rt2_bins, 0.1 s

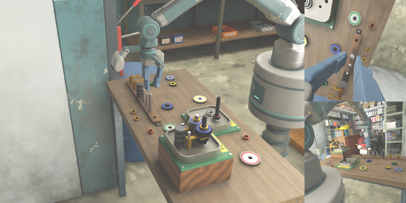R 706 126 938, 0 1 -100, 97 23 0, 23. Base. Camera 846 1301 1567, -11 -85 -51, -99 13 0

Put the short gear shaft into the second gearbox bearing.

0 128 128 128 128 128 128 190 128 128 128
